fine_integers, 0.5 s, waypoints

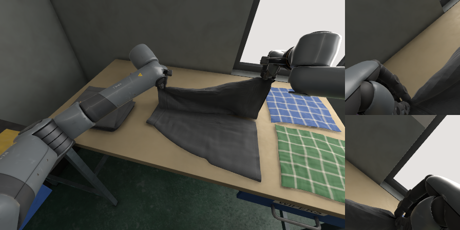R 673 -289 978, 27 -5 -96, 95 -16 28, 0, tips 17 44 121, 24 58 125, 6 57 124, -13 52 121. L 736 107 866, 8 -1 -100, -98 19 -8, 0, tips 17 -44 121, 24 -58 125, 6 -57 124, -13 -51 121. Base. Head 5 45. Camera 149 8 1285, 69 6 -72, 9 -100 0
67301,-28882,97771,22236,18851,2604,0,1668,4424,12096,2450,5817,12463,560,5721,12431,-1298,5171,12117,73649,10719,86566,-19680,23771,-844,0,1690,-4446,12104,2445,-5768,12464,560,-5654,12449,-1294,-5120,12112,0,0,0,864,7852

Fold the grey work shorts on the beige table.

61759,-28010,93376,21283,19787,3019,0,2009,6382,11147,2355,4214,11801,560,5030,12092,-1315,5254,12119,71053,11304,85054,-19194,23140,-2118,0,2025,-6344,11153,2347,-4084,11759,560,-4905,12095,-1302,-5114,12114,0,0,2,881,7853
